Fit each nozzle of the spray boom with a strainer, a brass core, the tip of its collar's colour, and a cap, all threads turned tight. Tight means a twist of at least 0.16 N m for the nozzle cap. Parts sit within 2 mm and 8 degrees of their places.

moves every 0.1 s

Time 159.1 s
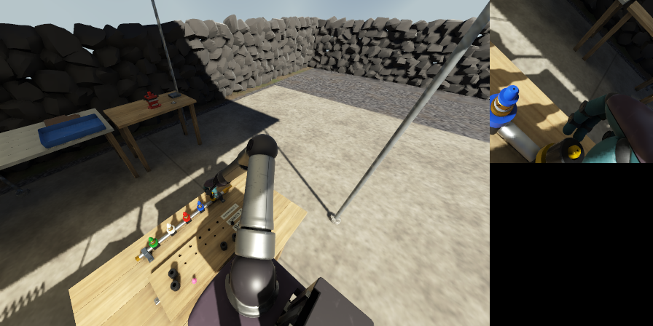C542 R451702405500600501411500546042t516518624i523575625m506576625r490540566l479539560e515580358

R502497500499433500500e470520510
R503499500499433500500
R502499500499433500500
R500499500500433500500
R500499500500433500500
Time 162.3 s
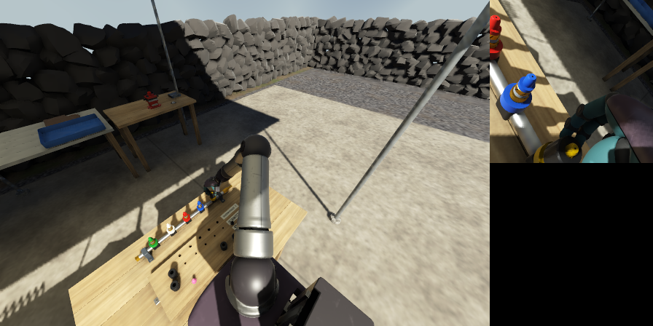C542 R452702405500600500406500534024t513526624i525566625m505565625r490540560l479540555e512580358

R500499497500567499500i497485495m500488495l500500498e539513501
R500499497500567499500e527522506
R499498497500568500500r500501498l500501498
R499498498501568500500
R499498498501568500500e465520511
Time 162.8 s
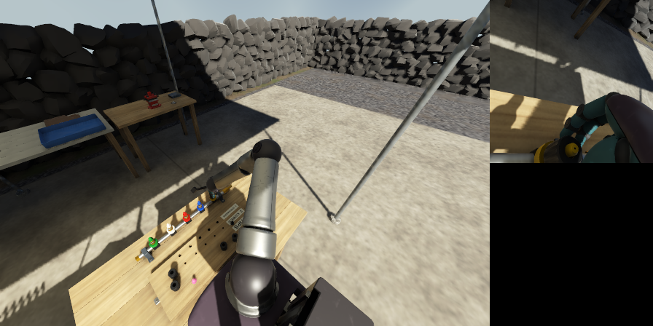C542 R452702405499600499477501597024t513526624i525566625m505565625r491541557l479541552e520587360

R498498498501568499500i497484495r499501499l500501499
R498498498500569499500e454525510
R498498499500569499500
R499499499500569499500t507532489r500502499
R499499499500568499500
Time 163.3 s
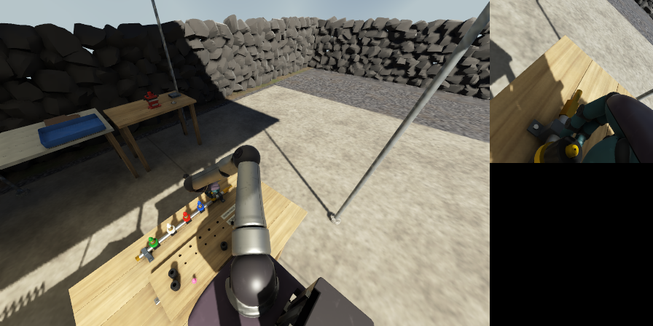C542 R452702405499600500570501571024t513526624i524566625m505565625r490542556l478542551e503596364

R499499500500568499500e465537503
R499499500500569500500
R499499500500569500500
R499499500500569500500t508532488
R500499500499569500500
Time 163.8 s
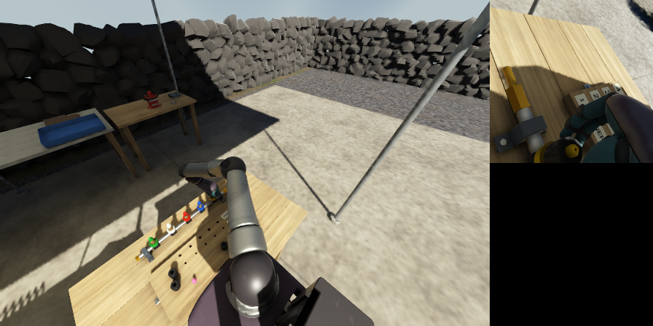C542 R452702404500600500598500479024t513526624i524566625m505565625r490543556l478542551e491611365

R500499501499569500500
R501499501500569500500
R501499501500569500500
R502499500500569500500
R502499500500569500500
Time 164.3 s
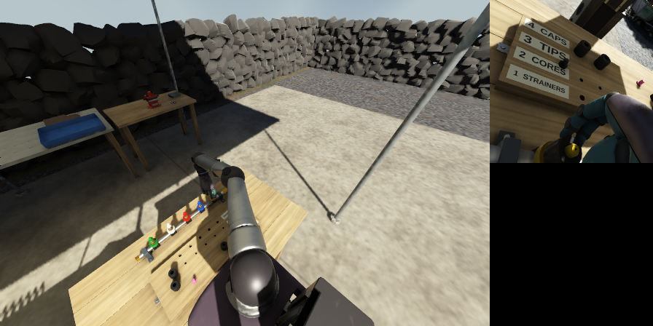C542 R452702404500600500534500406024t514526624i524567625m505565625r490543556l478542551e492623364

R502499500500569500500e558508505
R502499500500568501500
R502498499500559501500
R502498499499547501500
R502498499499530501500
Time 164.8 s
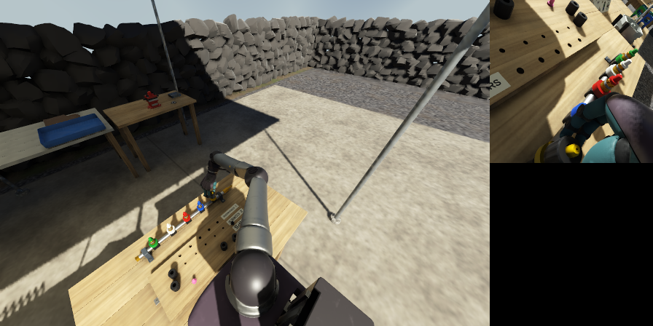C542 R452702404501600500448500415024t513526624i524566625m505565625r490543556l478542551e516624365

R501498498500516501500
hold
hold
hold
Rt509532488i497483494
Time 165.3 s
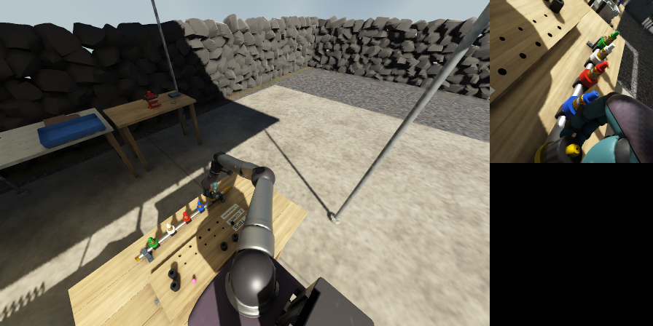C542 R452702404500600500436500423024t513526624i524566625m505565625r490543556l478542551e522624364

R501498498500498500500t505518495i498490497m500493497
R501498498500494500500t500502500i500499500m500499500
R501498498500485500500t500498500i500502500m500502500
R501498499501471500500t500497500i500504500m500504500
R501499499501456500500t501492499i500509499m500509499r500499502l500499501
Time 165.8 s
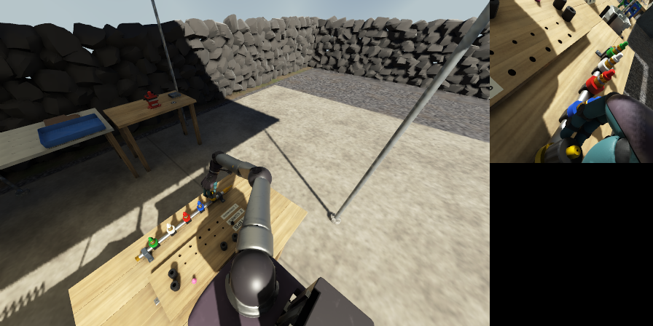C542 R452702404500600500449500414030t512523625i524569626m505568625r490543556l478542551e516624365

R500500499501445500500t502492500i500509500m501510500r500498504l500499504
R499500499500438500500t502495500i500505500m501506500r500496505l501498506
R499499499500434499500t502499500r500498506
R499498499500433499500t501501500l500500502
R500498499501432499500m500499500l500500502
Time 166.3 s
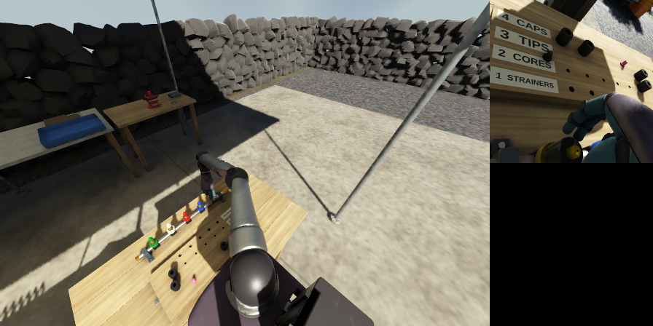C542 R452702405499600500534500406044t515517624i524576625m506576625r490540562l479540556e493624365

R500498499500432499500t500501500r500500502l500499502
R500499499500432500500r500500502l501499503
R500499499500433499500r500500502l500500502
R501499499500433500500r500500502l500500501
R501499499500433500500
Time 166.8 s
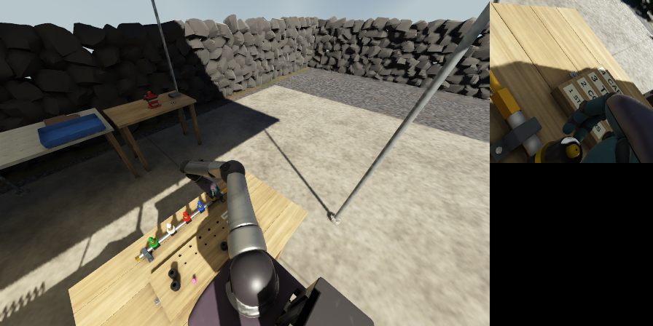C542 R452702405500600500597500477043t515518624i524576625m506576625r490540565l478539559e491613365

R501499499500433500500
R500499498500433500500
R500499498500433500500
R500499498500433500500
R501499498500433500500e539472495
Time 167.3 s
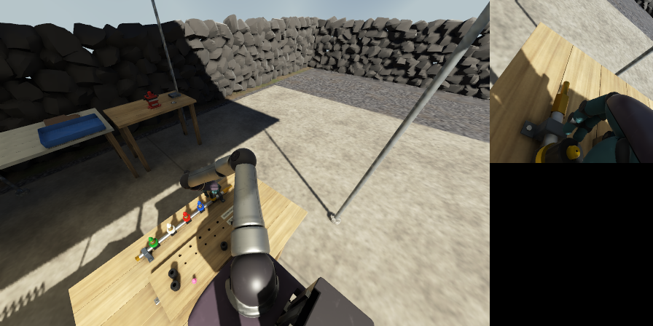C542 R452702405500600500572500569043t515518624i524576625m506576625r490540566l478539559e503598364

R501499498500433500500
R501499498500434500500
R500499498500434501500e546482490
R500499498500433501500
R501499498500434501500
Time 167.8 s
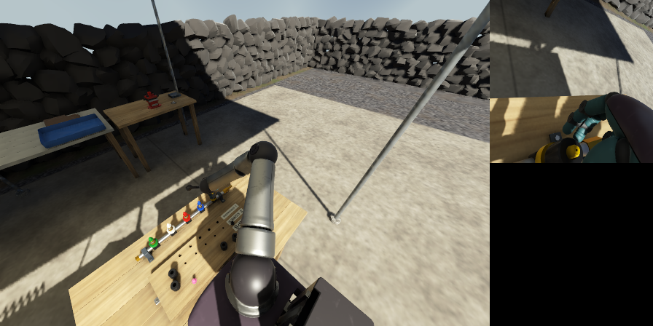C542 R452702405501600499482501598043t515518624i524576625m506576625r490540566l478539559e520588360

R501499499501435501500
R500499500501436502500
R500498501501436502500
R500497501500436502500
R501497501500435501500
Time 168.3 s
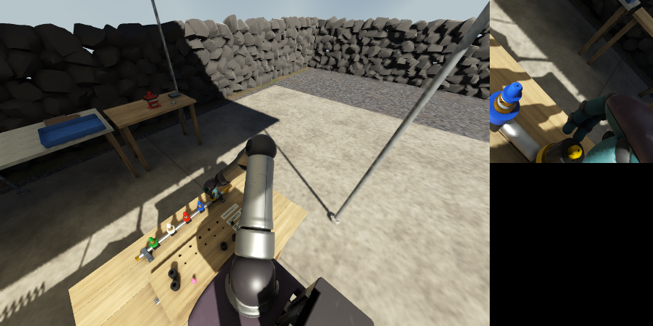C542 R451702405500600501409500542043t515518624i524576625m506576625r490540566l478539559e514580358

R502497500499434500500e469521510
R502498499499434499500
R501499499499434499500
R500499499500433500500
R500499499499437500500
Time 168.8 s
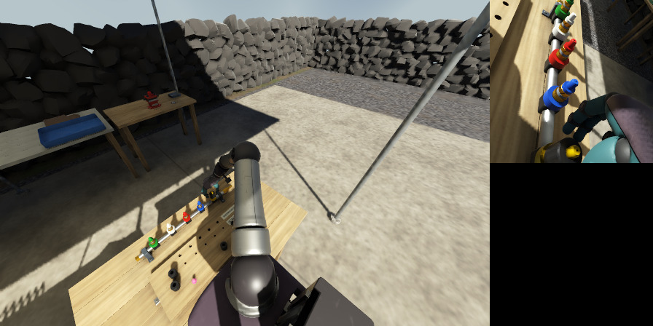C542 R452702405500600501415500447043t515518624i524576625m506576625r490540566l478539559e502592362

R500499500499446500500
R499499499499460500500
R499499499500477500500
hold
R500499499500497500500
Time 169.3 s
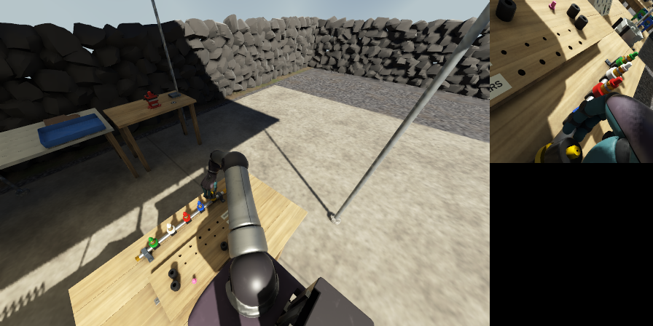C542 R452702405500600500455500411043t515518624i524576625m506576625r490540566l478539559e493603364

hold
hold
R500500499t500502500i500497500m500498500
Rt500505500i500495500m500495500
R500500499500503500500i500495500
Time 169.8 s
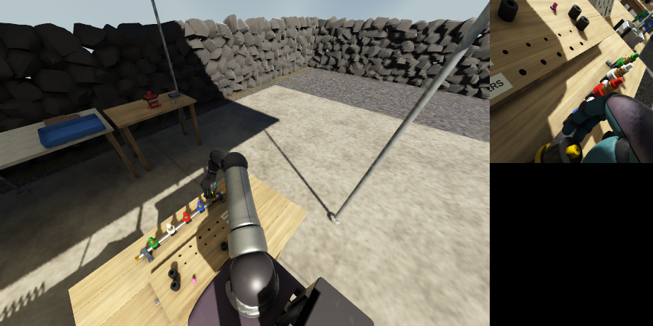C542 R452702405500600500455500410039t515519624i524574625m506574625r490540566l478539559e493604364

R500500499500508500500t500504500i500495500m500495500
R500500499500518500500t500504500i500495500m500495500
R500499499501529500500t500504500i500495500m500495500
R501499499500544500500t500504500i500495500m500495500e526468495
R501499499500556500500t501501500i499499500m500499500
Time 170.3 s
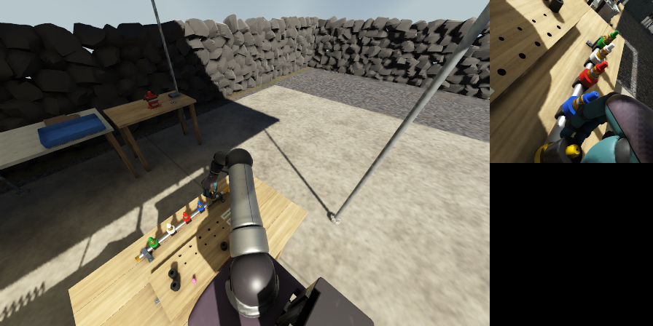C542 R452702405500600500430500428029t514523625i524567626m506567626r490540566l478539559e498598363

R501499499500564500500t502513497i499495498m500495498r500501498l501500499
R501499499500568500500t504525493i498489497m500490496r500500497l501500497
R501499499500569500500t504532489i498485495m500486494
R500499498500568500500r500500497
R500499498500566500500t505532488i498484495m499486494r500500497l501501497
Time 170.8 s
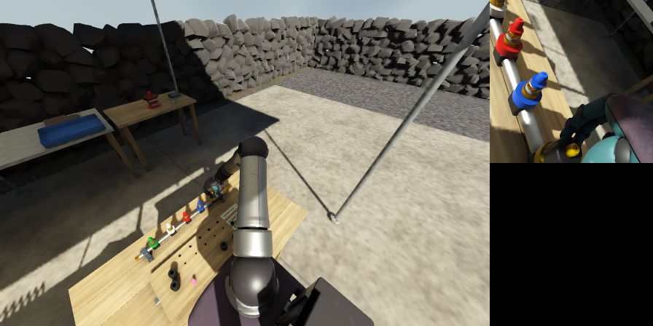C542 R452702405500600500401500517025t514525624i524566625m507565625r490540563l479539557e510582359

R501499497500565500500
R501499497500565499500r500500497e542517502
R500499497500566499500r500500497l500500498
R500499498500567500500
R499499498501568500500
